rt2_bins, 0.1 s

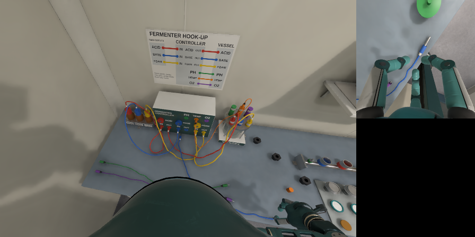R 126 -461 80, 6 0 -100, -98 21 -6, 30, tips 0 -23 153, 20 12 152, -20 11 152. Base. Camera 105 -2 815, 61 -1 -79, -1 -100 0

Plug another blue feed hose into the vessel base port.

0 125 126 125 128 130 127 204 128 128 128 128 128 128 128 128 128 128 128 128
